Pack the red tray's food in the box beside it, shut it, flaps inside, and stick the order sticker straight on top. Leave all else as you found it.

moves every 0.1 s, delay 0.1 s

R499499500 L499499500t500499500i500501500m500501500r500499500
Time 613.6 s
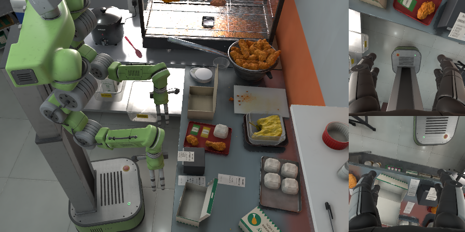C550 R474800422500600500483500599126t518426647i518574647m482574647r482426647e406765445 L477798506500600500517500401126t518574647i518426647m482426647r482574647e407753535

R506497502500501500500t500506500i500494500m500494500r500506500 L504496504500496499500t500494500i500506500m500506500r500494500
R516493504500502500500t500512500i500489500m500489500r500511500 L512491510499491498500t500489500i500512500m500512500r500488500
R530487506500504500500t500511500i500489500m500489500r500511500 L519487515498486498500t500489500i500511500m500511500r500489500
R541483508500506500500t500509499i500490499m500490499r500510499 L524484518497483497500t500491500i500511500m500511500r500489500
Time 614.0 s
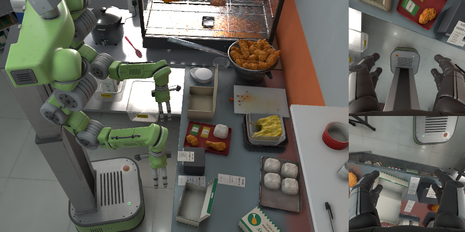C550 R480798424500600500486500599110t518437647i518563647m482563647r482437647e412763444 L481795509502600499528498404110t518563647i518437647m482437647r482563647e410752535

R548480510500507499500t500506500i500496500m500496500r500504500 L526483520497481497500t500494500i500511500m500511500r500489500
R550479511500507499500t500504500i500496500m500496500r500504500 L526483520497481497500t500495500i500511500m500511500r500489500
R550479512500507499500t500499501i500491501m500491501r500509501 L525482520497481497500t500495500i500511500m500511500r500489500
R549479513500507499500t500513501i500470499m500470499r500530499 L524482519496481497500t500493500i500511500m500511500r500489500
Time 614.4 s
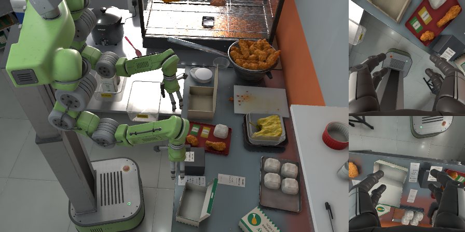C550 R501790428499600500496500600097t518443647i518556647m482556647r482444647e430755440 L492788517507600495552492415089t518555647i518450647m482450647r482550647e417750536

R550479514500507499500t500501500i500501500m500501500r500499500 L524482519496481498500t500492500i500511500m500511500r500489500
R550479514500507499500 L525482520496481498500t500491500i500511500m500511500r500489500
R550480515500507499500t500494499i500515499m500515499r500485499 L526482520496481498500t500491500i500512500m500512500r500488500
R549480515500507499500 L525483520496482498500t500491500i500512500m500512500r500488500
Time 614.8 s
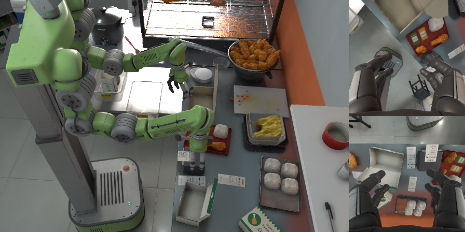C550 R521782433499600500506501600095t518444647i518554647m482554647r482446647e450747440 L503781525511599491573486433064t518544647i518464647m482464647r482536647e425748538

R543482513500506499500 L525482520496482498500t500492500i500512500m500512500r500488500
R535485510501505498500 L525482520495481498500t500489500i500513500m500513500r500487500
R521490506501503498500 L525482519495481498500t500488500i500506500m500506500r500494500
R509494503 L524482519495481498500t500487500i500506500m500506500r500494500
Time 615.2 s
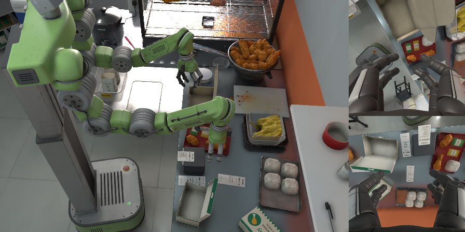C550 R537776437499600500513500599097t518444647i518556647m482556647r482444647e464741441 L514774533515598488588481456038t518531647i518478647m482478647r482522647e434745541

L524481519494482498500t500491499i500502499m500502499r500498499
R498499500 L524482519494482498500t500491497i500517495m500517495r500483495
L523483519495483499500t500497500i500501500m500501500r500499500
L521485517495485499500t500496499i500505498m500505498r500495498
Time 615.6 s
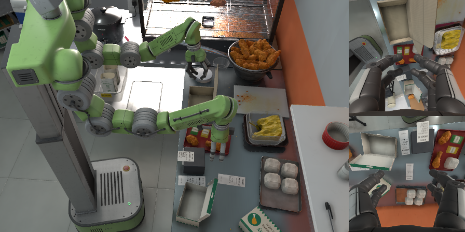C550 R537776438500600500513500599097t518444647i518556647m482556647r482444647e465741441 L525767540520597485596477481017t518520645i518487645m482487645r482513645e443741545

L514489512496489499500t500486495i500515493m500515493r500485493
Lt500499500i500495501m500495501r500504501
L499498501t500504502
L498499500
